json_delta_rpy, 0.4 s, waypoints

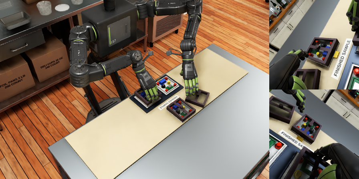R 438 -71 81, -7 6 -100, 100 2 -7, 96, tips 15 -12 123, 21 105 124, 4 105 126, -13 105 122, -28 98 106. L 532 110 80, 0 0 -100, -82 57 0, 96, tips 15 36 107, 21 -129 107, 4 -130 108, -12 -129 106, -31 -124 85. Base. Camera 1146 -780 1122, -53 45 -72, 65 76 0

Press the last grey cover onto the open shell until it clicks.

{"right": {"position": {"x": -2.5, "y": 1.4, "z": -11.8}, "rotation": {"roll": 0.1, "pitch": 0.1, "yaw": -0.8}, "grip": 0.91, "thumb": {"thumb_x": -0.6, "thumb_y": 21.5, "thumb_z": 4.9}, "index": {"index_x": 0.5, "index_y": -9.3, "index_z": 3.0}, "middle": {"middle_x": 0.0, "middle_y": -8.2, "middle_z": 0.8}, "ring": {"ring_x": -0.4, "ring_y": -2.9, "ring_z": 0.6}, "little": {"little_x": -0.1, "little_y": 0.5, "little_z": -0.2}}, "left": {"position": {"x": 20.2, "y": 10.0, "z": 2.0}, "rotation": {"roll": 0.0, "pitch": 0.2, "yaw": -9.3}, "thumb": {"thumb_x": 0.2, "thumb_y": -13.3, "thumb_z": 10.9}, "index": {"index_x": 0.0, "index_y": 12.1, "index_z": 10.4}, "middle": {"middle_x": 0.0, "middle_y": 13.7, "middle_z": 10.8}, "ring": {"ring_x": 0.0, "ring_y": 11.3, "ring_z": 9.3}, "little": {"little_x": 2.5, "little_y": 10.0, "little_z": 10.6}}, "base": {"forward": -0.1, "left": -0.2, "turn_left": 0.0}}
